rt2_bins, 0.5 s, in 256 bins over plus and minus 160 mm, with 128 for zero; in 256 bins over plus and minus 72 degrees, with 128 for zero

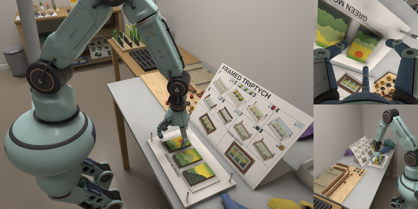R 359 -234 852, 0 0 -100, 3 100 0, 97, tips 0 -54 146, 52 30 146, -48 27 146. Base. Camera 23 -776 1478, 34 73 -59, 91 -42 -1

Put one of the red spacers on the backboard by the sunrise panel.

0 128 128 131 128 128 128 87 128 128 128 127 127 128 128 128 128 128 128 128
